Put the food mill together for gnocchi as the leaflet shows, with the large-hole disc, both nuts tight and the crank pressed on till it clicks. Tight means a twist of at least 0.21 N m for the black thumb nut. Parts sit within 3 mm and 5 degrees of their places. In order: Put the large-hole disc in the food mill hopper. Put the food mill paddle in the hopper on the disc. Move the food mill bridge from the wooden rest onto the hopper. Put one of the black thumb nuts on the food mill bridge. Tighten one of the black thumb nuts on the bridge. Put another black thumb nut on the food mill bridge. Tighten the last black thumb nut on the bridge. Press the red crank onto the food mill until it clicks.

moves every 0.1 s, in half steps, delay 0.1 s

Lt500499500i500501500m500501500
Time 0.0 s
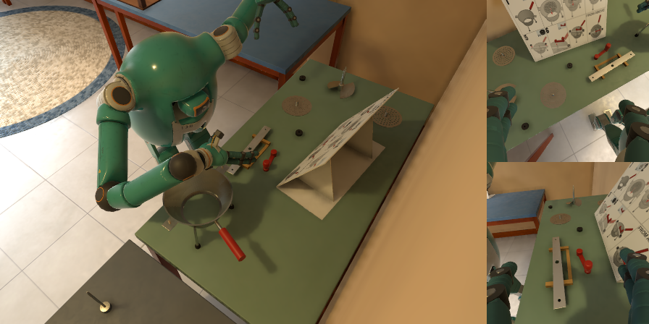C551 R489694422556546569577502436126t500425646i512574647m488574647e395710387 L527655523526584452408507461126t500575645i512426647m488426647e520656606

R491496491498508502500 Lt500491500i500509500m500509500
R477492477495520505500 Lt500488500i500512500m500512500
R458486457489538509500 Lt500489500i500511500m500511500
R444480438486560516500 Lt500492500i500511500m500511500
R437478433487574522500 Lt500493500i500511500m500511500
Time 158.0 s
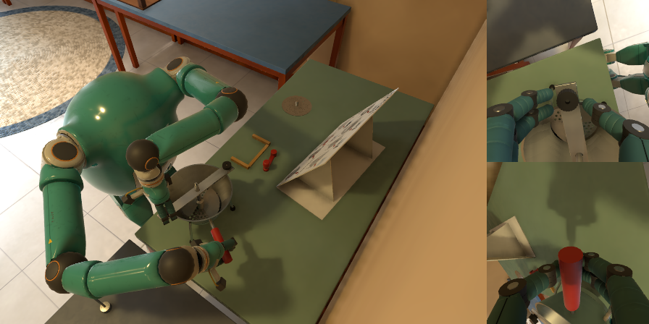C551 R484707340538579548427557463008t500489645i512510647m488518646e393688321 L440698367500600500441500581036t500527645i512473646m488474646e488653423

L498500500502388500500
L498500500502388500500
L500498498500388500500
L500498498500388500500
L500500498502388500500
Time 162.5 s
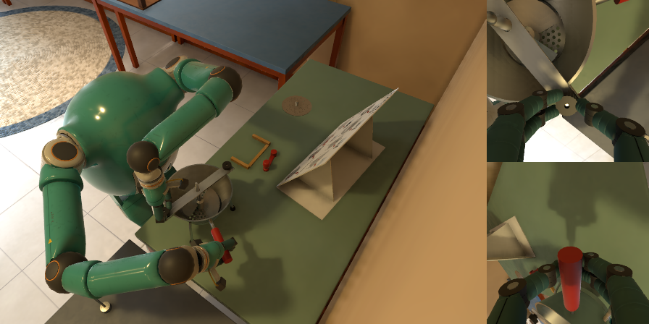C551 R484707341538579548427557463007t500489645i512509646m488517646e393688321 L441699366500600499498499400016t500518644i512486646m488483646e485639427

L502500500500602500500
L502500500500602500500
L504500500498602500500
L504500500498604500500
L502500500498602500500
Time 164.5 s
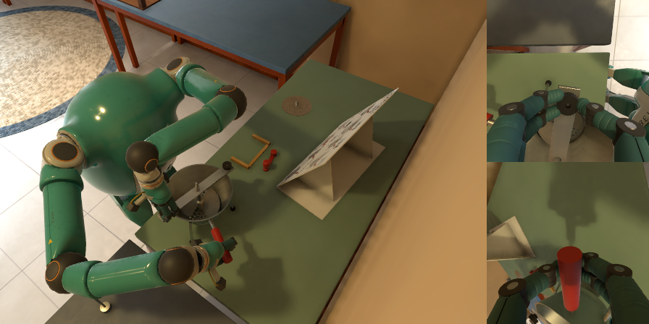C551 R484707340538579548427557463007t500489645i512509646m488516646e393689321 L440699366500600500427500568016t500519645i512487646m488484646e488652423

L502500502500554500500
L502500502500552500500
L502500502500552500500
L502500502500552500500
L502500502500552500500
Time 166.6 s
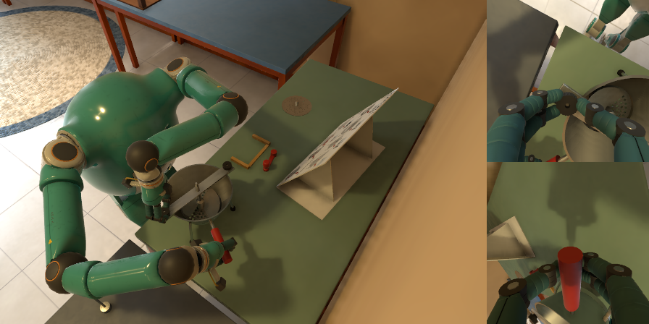C551 R484707340538579548427557463007t500489645i512509646m488517646e393689321 L440699367499600499525501597017t500519645i512486646m488484646e488657422

L502500500500512500500
L502500500500512500500
L502500500500512500500
hold
hold
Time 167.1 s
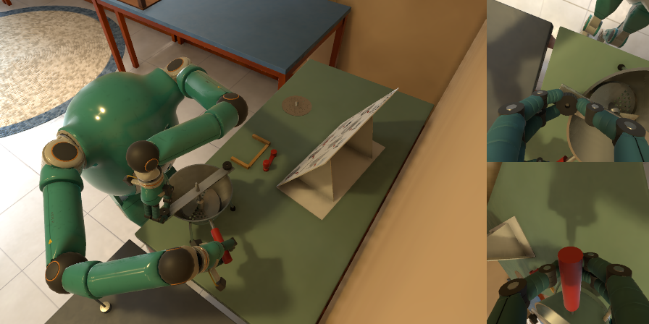C551 R484707340538579548427557463007t500489645i512509646m488517646e393689321 L440699367499600499535501594017t500519645i512486646m488484646e488657422

L500500500500500500500
hold
hold
hold
L500500500500500500500
hold
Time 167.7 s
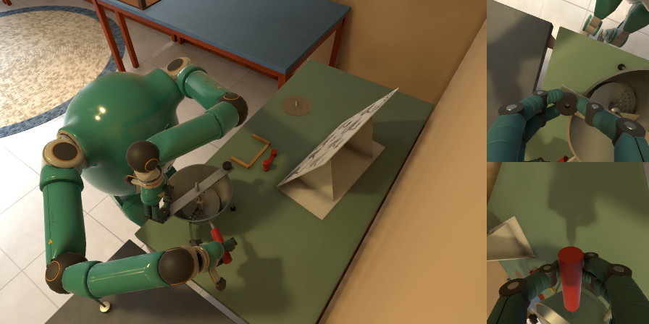C551 R484707340538579548427557463006t500490645i512509646m488517646e393689321 L440699366499600499534501594017t500519645i512486646m488484646e488657422

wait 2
Lt500474487i500520491m500521490
Lt500487495i500510496m500511496
Lt500501500i500500501m500500501
Lt500502500i500499500m500499500
Lt500502500i500498500m500497500
Lt500503499i500497499m500496499
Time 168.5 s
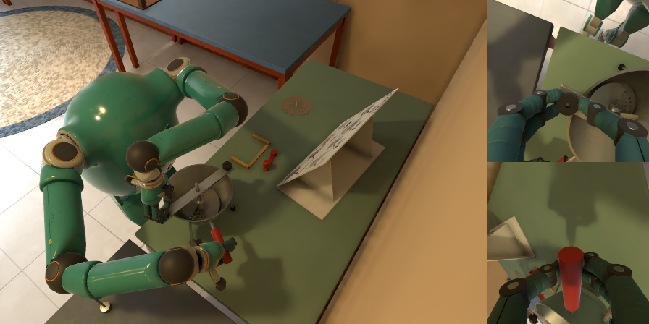C551 R484707340538579548427557463007t500490645i512509646m488517646e393689321 L440699366499600499534501594020t500521645i512484647m488483647e488657422

Lt500507500i500489500m500492500
Lt500507500
Lt500503501i500493500
hold
hold
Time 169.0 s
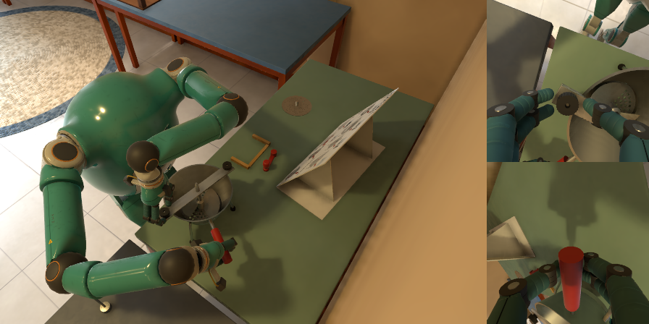C551 R484707340538579548427557463006t500490645i512509646m488517646e393689321 L440699366499600499534501594036t500527645i512474646m488474647e488657422

Lm500499500
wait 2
Rm500496499 L505480505500502500500t500501500i500499500m500499500
Rt500501500i500499500m500499500 L516460514500498500500e508462517
Rt500499500i500501500m500501500 L536448534502478504500e531454538
Rt500497500i500502500m500502500 L557448553503456508500e555466558
Rt500496500i500503500m500503500 L573458568501436512500e576482577
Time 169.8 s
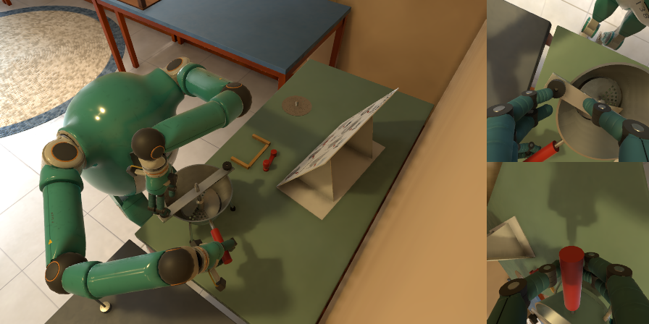C551 R484707340538579548427557463009t500489645i512511647m488519647e393689321 L445691371497600500524500597038t500528646i512473646m488473647e491652426

Rt500494500i500505499m500503499 L580472577500424514500e584490594
Rt500486501i500516499m500513500 L580482577500416516500
Rt500481501i500524498m500521499 L578490575498414516500
Rm500518499 L575494571494414515500
R498500498t500491500i500509500m500506500 L571496570492416513500
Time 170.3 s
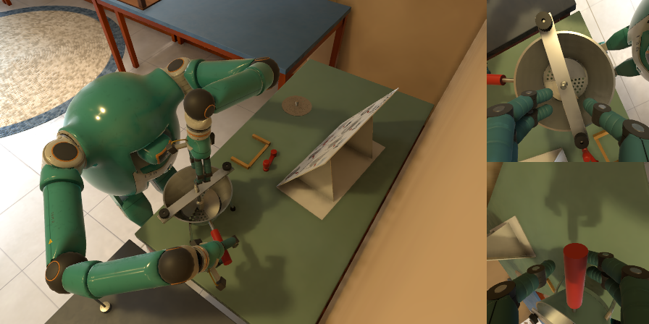C551 R484707341538579548427558463044t500472646i512530646m488536647e393689321 L465685391486599491453501588038t500528646i512473646m488473647e512649452

R493486491i500500501m500496501 L569500570491414511500
R486470482m500493501 L569504568489414509500
R481460474 L569510568487414508500
R476456471 L569516570485414506500
R469450462 L571522570484414504500
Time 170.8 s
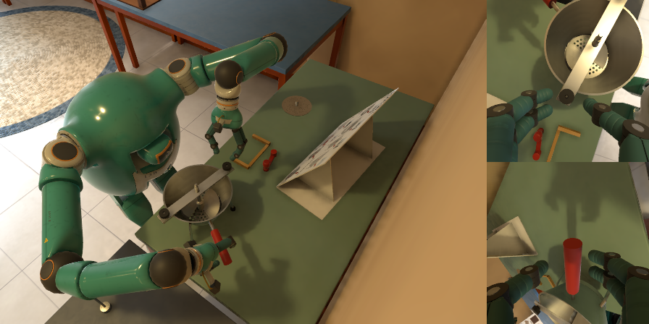C551 R480700336538579548427557463051t500466646i512534647m488534647e391686320 L484686409492595469404501528038t500528646i512473646m488473647e521651488

R462448454 L571530572484414502500
R457448449 L571540572486418498500
R455450447 L571548572487426496500
R464460456 L571554570489442495500
R476474473 L569560566494460497500
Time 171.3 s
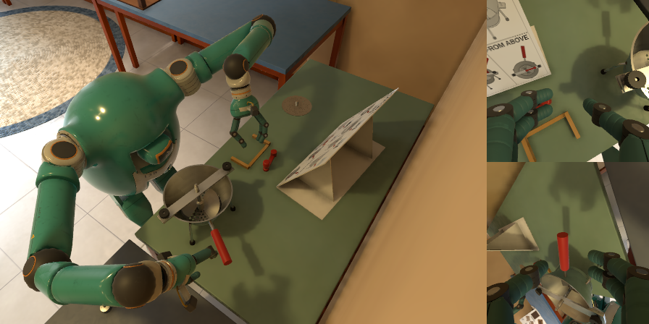C551 R470687324538579548427558463050t500466646i512533647m488534647e387678318 L504696428520589460410501456038t500528646i512473646m488473647e515653520

R488488487 L568566564498478498500
L568568562
L562566559
L555562552
L541546539
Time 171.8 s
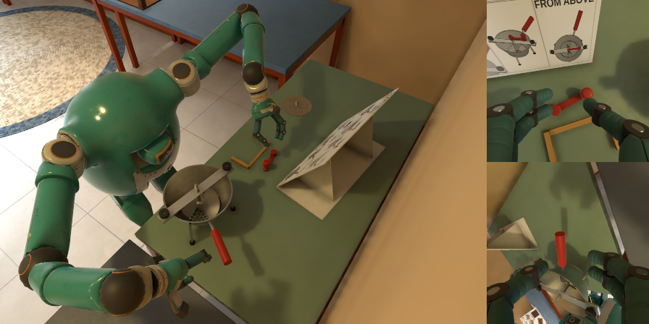C551 R467684321538579548427558463050t500466646i512533647m488534647e386676318 L520712443526588461417500444038t500528646i512473646m488473647e501653541

L527530525
L514514512
hold
hold
hold
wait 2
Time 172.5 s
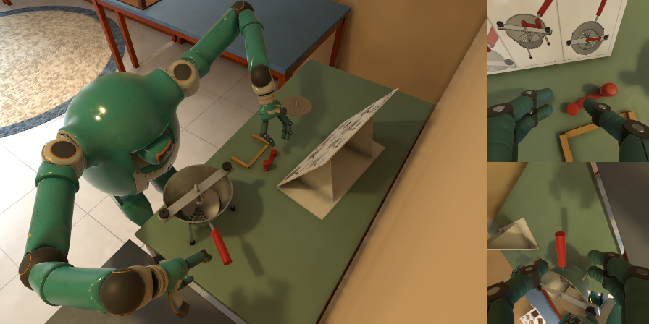C551 R468684321538579548427557463050t500466646i512533647m488534647e386676318 L526719450526588461417500444038t500528646i512473646m488473647e496652544

R500502500
hold
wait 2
L496514500506500503500
L492530499515498508500
L488546498522498515500
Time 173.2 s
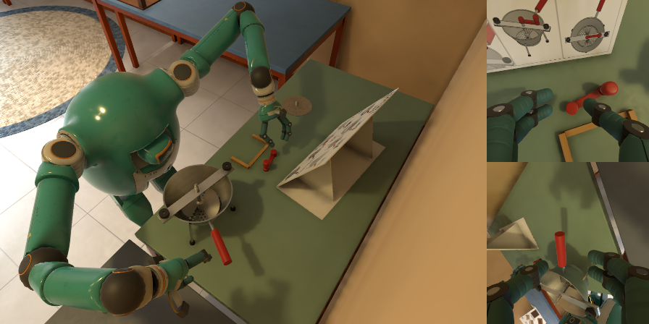C551 R468685321538579548427558463050t500466646i512533647m488534647e386676318 L526720450525589463417500445038t500528646i512473646m488473647e497652543

L484554498525498519500
L486552500520498516500
L492544501513500508500
L498532500
L500524500t500496500i500504500m500504500
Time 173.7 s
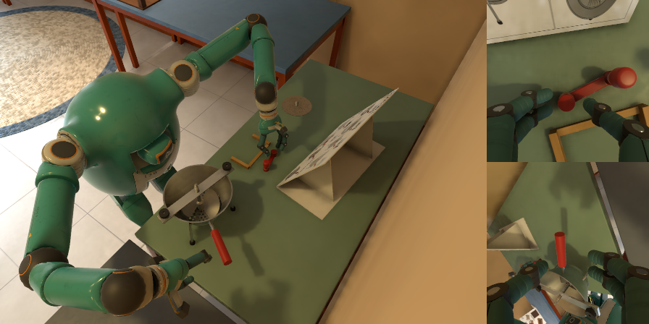C551 R468685321538579548427557463050t500466646i512533647m488534647e386676318 L523734450514597480417500444038t500528646i512473646m488473647e508659535

L500512500t500495500i500505500m500505500
Lt500495500m500505500
Lt500495500i500505500m500505500
Lt500495500i500505500m500505500
Lt500495500m500505500
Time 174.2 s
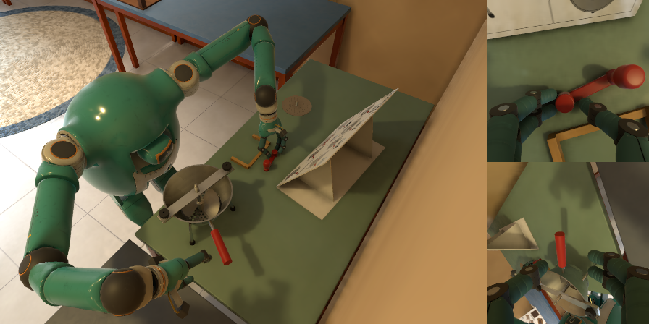C551 R468685321538579548427557463050t500466646i512533647m488534647e386676318 L522736450514597480417500444026t500522646i512479646m488479647e509660534

Lt500495500i500500501m500505500
Lt500495500i500499500m500505500
Lt500499500m500505500
Lt500501500m500505500
Lt500493497i500506498m500504498
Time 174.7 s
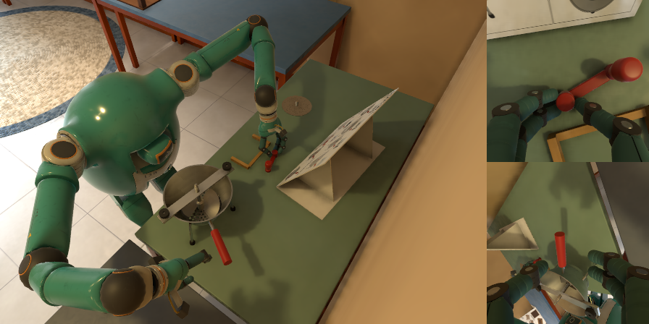C551 R468685321538579548427557463050t500466646i512533647m488534647e386676318 L522736450514597480417500444018t500517646i512480647m488485647e509660534

Lt500488495i500509497m500506497
Li500508498
Lt500488495i500509497m500507497
Lt500486495i500511497m500509497
Lt500486494m500510496
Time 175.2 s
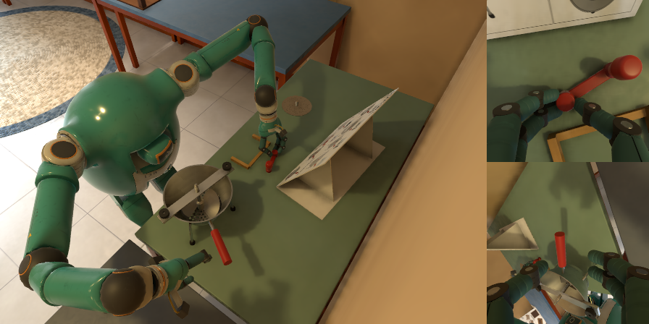C551 R468685321538579548427557463050t500466646i512533647m488534647e386676318 L523736450514597480417500444014t500515645i512481646m488486646e509660534

hold
L498498498i500512496
L496482497
L491460491500504500500
L481438480500514500500e499482494
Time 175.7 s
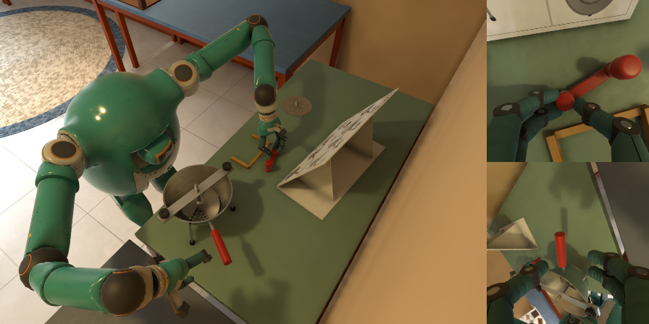C551 R468685321538579548427557463050t500466646i512533647m488534647e386676318 L522734449514597480417500444014t500515645i512481646m488487646e509660534

L470422469500524500500
L461410461500532500500
L457408459500538502500t500486494i500513496m500510496
L458406457500542502500t500484493i500515495m500512495
L456408457500546500500t500482491i500516494m500513494
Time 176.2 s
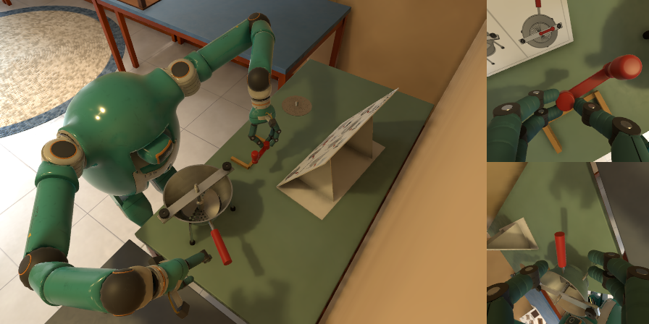C551 R468685321538579548427557463050t500466646i512533647m488534647e386676318 L513711440508597477405500468013t500515645i512482646m488487646e511656529

L454412453500546500500t500481491i500517494m500514494e523482443
L449416448500546502500t500483492i500515494m500512495
L445426442500544502500t500485494i500513495m500510496
L440438437500544500500t500487495i500512496m500508497
L431458430500540500500
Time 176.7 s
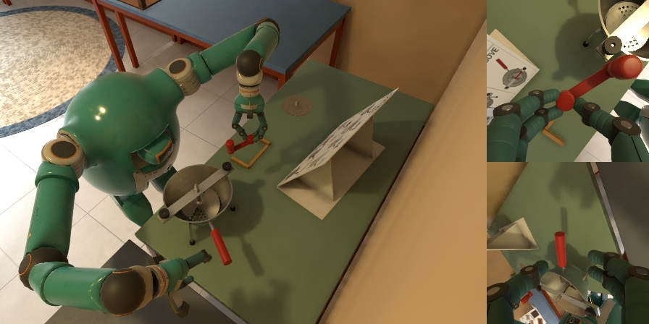C551 R468685321538579548427557463050t500466646i512533647m488534647e386676318 L499689426498597476400500509013t500514645i512482646m488487646e517652513

L426478422500534502500
L421492419500524502500e507486392
L421498419498514500500e495480396
L422498421498506500500
L422500421
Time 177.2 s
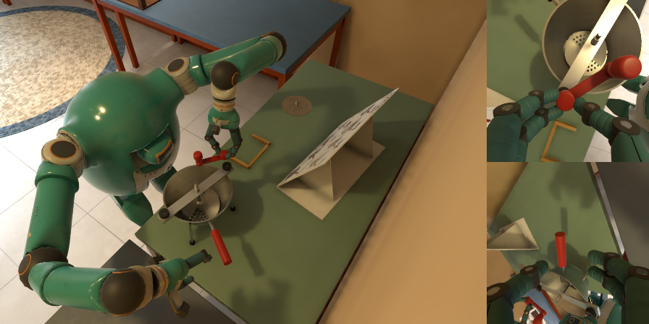C551 R468685321538579548427557463050t500466646i512533647m488534647e386676318 L481685407493597478405500532013t500515645i512482646m488487646e520648484

L426500426
L436500435
L452500452
L470500469
L486500486
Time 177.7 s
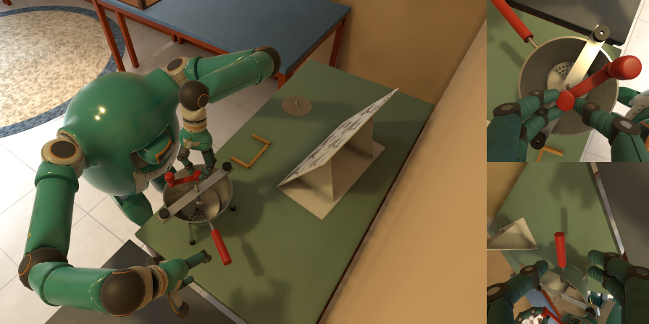C551 R468685321538579548427557463050t500466646i512533647m488534647e386676318 L462685388492597478406500533013t500515645i512482646m488487646e514645459

L496500497
hold
hold
L500502500
L500506500
L500510500
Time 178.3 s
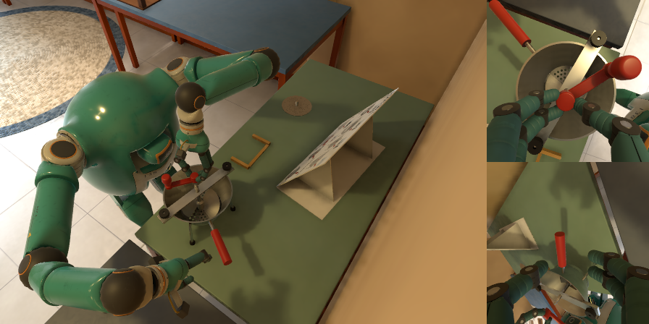C551 R468685321538579548427557463050t500466646i512533647m488534647e386676318 L461685387492597477406500533013t500515645i512482646m488487646e513645457

L500512500500500498500
L498512500
L498510500e500498500
L500510498500500498500e498496500
L500510498
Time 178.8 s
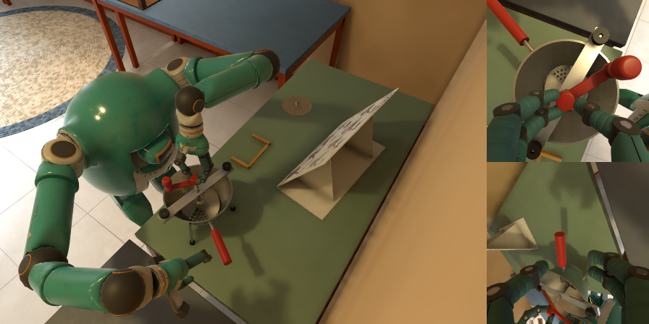C551 R468685321538579548427557463050t500466646i512533647m488534647e386676318 L461688387493597477406501533013t500515645i512482646m488487646e513646457

L498510500
L500510500
L500506500
L500506500
L500506500
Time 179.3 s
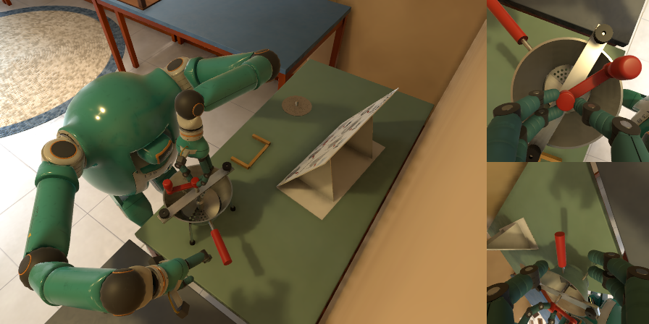C551 R468685321538579548427557463050t500466646i512533647m488534647e386676318 L461690387494597477406502533013t500515645i512482646m488487646e513646457

L500506500
L500506500
L500508500
L500508500
L500508500
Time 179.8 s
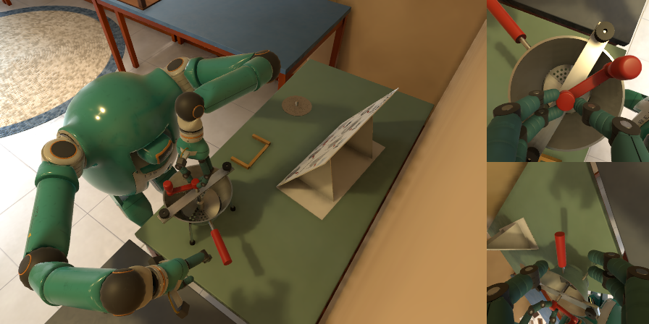C551 R468685321538579548427557463050t500466646i512533647m488534647e386676318 L461692387494597477406502533013t500515645i512482646m488487646e513647457

L500506500
L500504500
Li500513495
Lt500485493i500515494m500509496
Lt500483492i500516494m500511496
Lt500474486i500523490m500517492
L500504500t500473485i500524489m500519492
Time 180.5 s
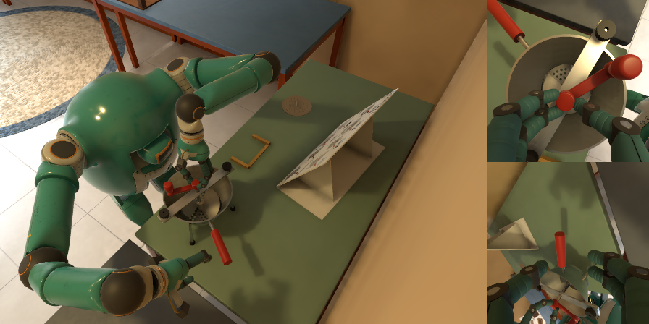C551 R468685321538579548427557463050t500466646i512533647m488534647e386676318 L461693387494597477406502533013t500514645i512482646m488487646e514647456

L500506498t500473485i500525489
L500508498t500476488i500523490m500517493
L500510498t500474485i500525488m500519491
L502512500
L502514500
L500514498
L500516498
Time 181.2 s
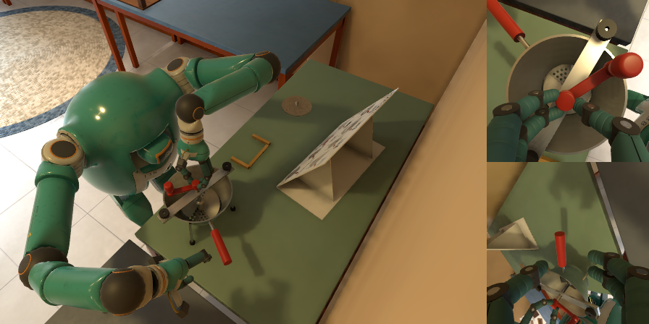C551 R467685321538579548427557463050t500466646i512533647m488534647e386676318 L461694387494597476406503533012t500514644i512482646m488488645e514648457

R502500498 L500518498
L502520500
L502522500t500473485i500523491m500519491
L500522498
L500524498
L502524498
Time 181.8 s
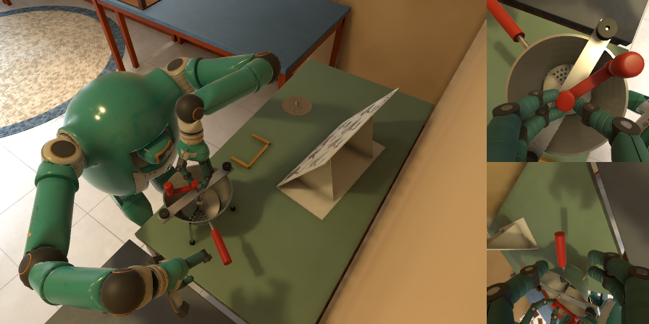C551 R468685321538579548427557463050t500466646i512533647m488534647e386676318 L461694387495597476406503533011t500513644i512482645m488489645e514648457

hold
hold
L502516498
L502510498
L502506498
L502502498
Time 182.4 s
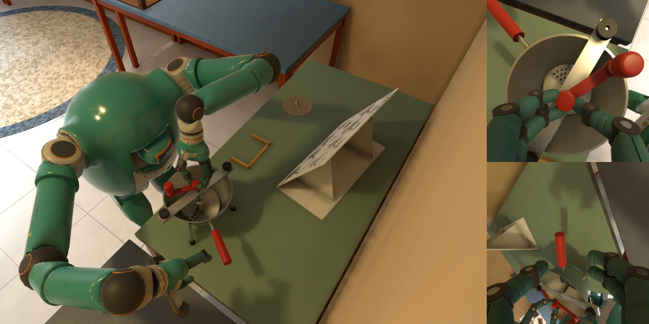C551 R468685321538579548427557463050t500466646i512533647m488534647e386676318 L461694387494597476406503533011t500513644i512481646m488489645e514648456

L502498498
L502498498
L500498498
L500498498
hold
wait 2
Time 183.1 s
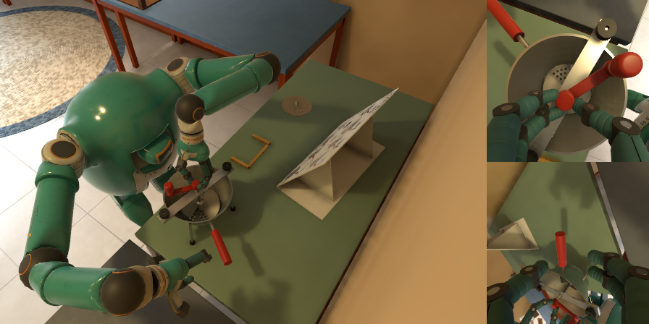C551 R468684321538579548427558463050t500466646i512533647m488534647e386676318 L461694387494597477406502533011t500513644i512481646m488488645e514648456

Lt500480490i500519493m500515493
Lt500493497i500507498m500505498
Lt500501500i500499500m500499500
Lt500502500i500498500m500498500
Lt500502500i500497500m500496500
Lt500503500i500496500m500495500
Lt500512500i500490500m500485500
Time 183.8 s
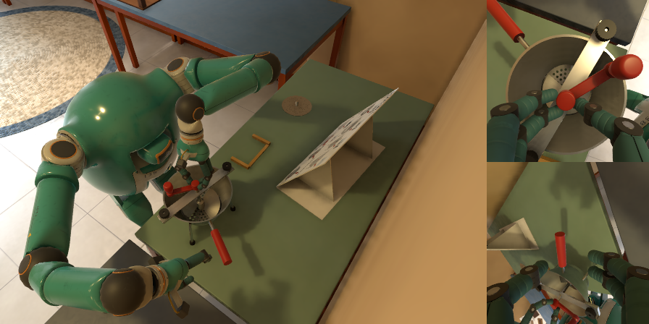C551 R468685321538579548427558463050t500466646i512533647m488534647e386676318 L461694387494597477406502533017t500517645i512479646m488487646e514648456

Lt500514500i500493500m500487501
Lt500509500i500497500
hold
hold
hold
L502482504
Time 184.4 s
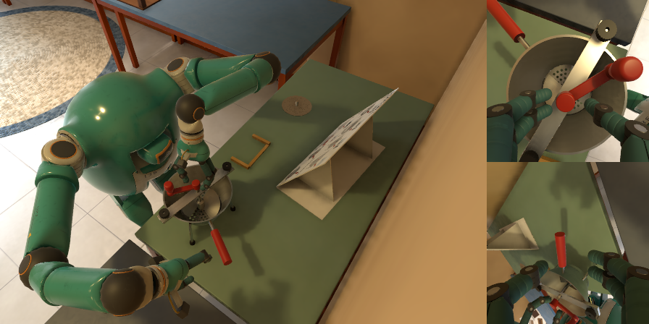C551 R468685321538579548427557463050t500466646i512533647m488534647e386676318 L461694387494597477406502533040t500529645i512472646m488473646e514648456

L507464509t500505500i500495500m500495500
L524452527498498502500t500510500i500490500m500490500
L542452549496494502500e519484570
L557458568493492505500e524488600
L562464577493490505500m500497500e526500614
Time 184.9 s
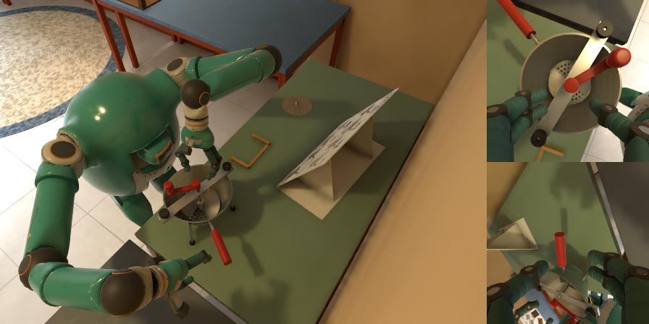C551 R468685321538579548427558463050t500466646i512533647m488534647e386676318 L466685393493597475405501531055t500537645i512465646m488465647e515645464

L562472575495492505500
L554478564496496502500
L540482545
L526488529
L512494515
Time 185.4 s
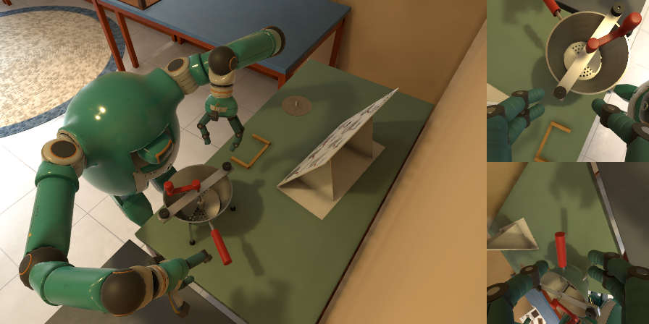C551 R468685321538579548427558463050t500466646i512533647m488534647e386676318 L480677409492595469403500525060t500539645i512462646m488462647e520646490

hold
L500500500
hold
hold
hold
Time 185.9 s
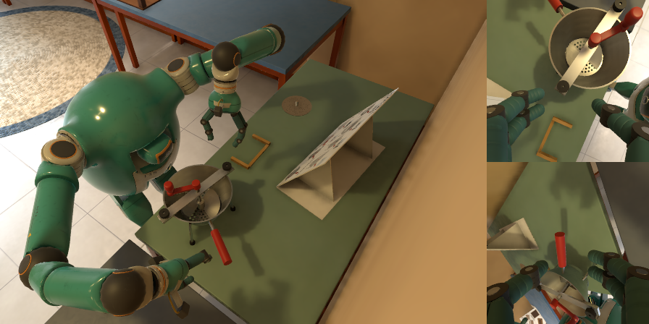C551 R468685321538579548427557463050t500466646i512533647m488534647e386676318 L482676412492595470403500526060t500539645i512462646m488462646e520646492

hold
hold
hold
hold
hold
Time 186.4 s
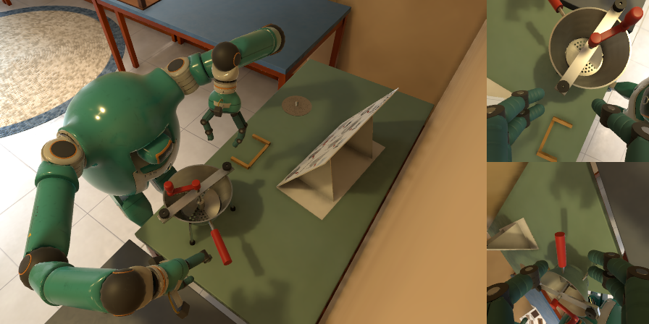C551 R468685321538579548427557463050t500466646i512533647m488534647e386676318 L482676412492595470403500526060t500539645i512462646m488462646e520646492

done
